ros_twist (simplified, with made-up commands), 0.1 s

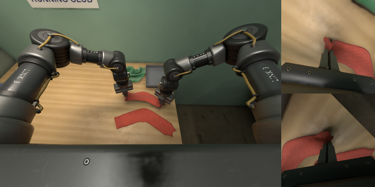R 440 -143 904, 0 0 -100, -65 -76 0, 3. L 502 105 904, 0 -1 -100, 29 -96 1, 4. Base. Head 0 57. Camera 119 0 1516, 54 0 -84, 0 -100 0

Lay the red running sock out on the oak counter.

right_twist: {linear: {x: -0.014, y: -0.001, z: 0.106}, angular: {x: 0.00, y: 0.00, z: 0.00}}
right_gripper: {position: 0.001}
left_twist: {linear: {x: -0.021, y: 0.000, z: 0.113}, angular: {x: 0.00, y: 0.00, z: 0.00}}
left_gripper: {position: 0.001}
cmd_vel: {linear: {x: 0.000, y: 0.000}, angular: {z: 0.00}}
head: {pan: 0.00, tilt: 0.00}
